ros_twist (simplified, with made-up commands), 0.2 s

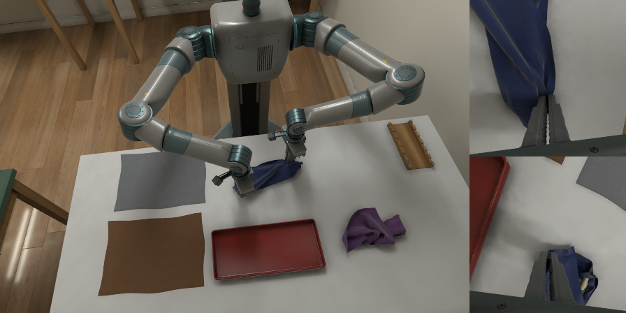R 607 -115 902, 0 0 -100, -97 -26 0, 7. L 473 95 875, 0 0 -100, -98 -20 0, 5. Base. Camera 1057 -133 1934, -51 1 -86, 11 99 -6

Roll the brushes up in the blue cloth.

right_twist: {linear: {x: -0.002, y: 0.000, z: 0.003}, angular: {x: 0.00, y: 0.00, z: 0.00}}
right_gripper: {position: 0.004}
left_twist: {linear: {x: 0.010, y: -0.006, z: 0.049}, angular: {x: 0.01, y: -0.03, z: 0.00}}
left_gripper: {position: 0.000}
cmd_vel: {linear: {x: 0.000, y: 0.000}, angular: {z: 0.00}}
